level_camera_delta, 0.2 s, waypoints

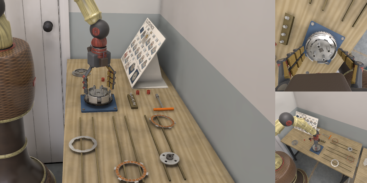R -139 649 1332, -1 100 1, -79 0 -61, 114. Base. Camera 1544, 3 44 90, 100 -6 0

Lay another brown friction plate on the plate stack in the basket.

R499497499
